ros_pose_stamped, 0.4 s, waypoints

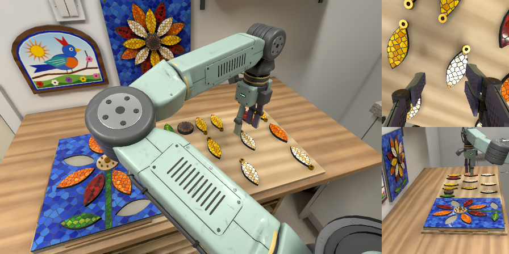R 645 -126 91, 0 0 -100, 35 -93 0, 57. Base. Camera 243 180 485, 72 -24 -65, -31 -95 1
pose: {position: {x: 0.6453, y: -0.1260, z: 0.0908}, orientation: {x: 0.984, y: 0.180, z: -0.002, w: 0.001}}
gripper: {position: 0.0567}
base: {forward: 0.0000, left: 0.0000, turn_left: 0.000}

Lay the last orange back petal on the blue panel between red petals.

pose: {position: {x: 0.6466, y: -0.2594, z: 0.0755}, orientation: {x: 1.000, y: 0.019, z: 0.001, w: 0.000}}
base: {forward: -0.0001, left: 0.0000, turn_left: 0.000}
